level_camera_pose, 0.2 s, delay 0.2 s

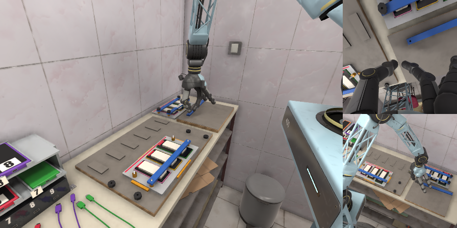R 107 354 810, 0 100 -2, 81 1 59, 8, tips 0 -17 176, 30 125 157, 0 14 178, -30 125 157. Camera 447, 0 43 90, 100 -1 0
R527589453500600498581501559008t500500500i500500500m500500500r500500500

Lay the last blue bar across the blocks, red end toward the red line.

R536589481500600499600500492008
